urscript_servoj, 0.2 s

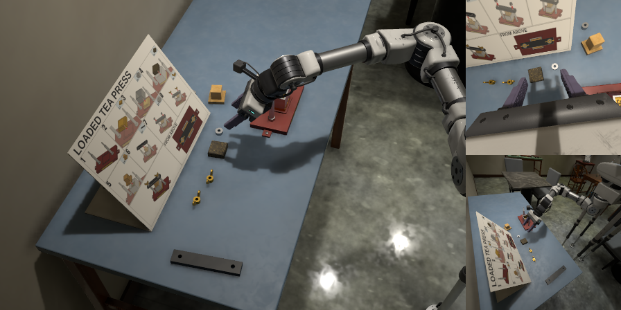R joints 59 94 -85 111 -109 62 42, 839 8 125, 60 17 -78, 27 -96 0, 66. Torso joints 568. Base. Camera 315 787 1127, 35 -51 -78, -86 -51 -6
servoj([1.0328, 1.6426, -1.4860, 1.9306, -1.9042, 1.0881, 0.7266])
rq_move(101)
set_torso([0.568])
set_base([0.000, 0.000, 0.0000])

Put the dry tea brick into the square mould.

servoj([0.9592, 1.6042, -1.5383, 1.9101, -1.9854, 1.0623, 0.7794])
